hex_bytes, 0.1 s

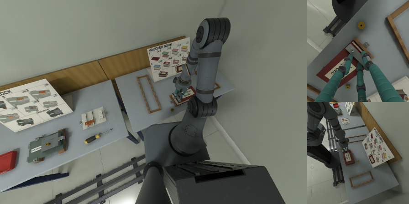R 206 736 448, 0 100 -1, -91 0 -41, 33. Base. Camera 807, 0 88 47, 100 0 0

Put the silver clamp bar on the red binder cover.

8008008008008008008C8800800800
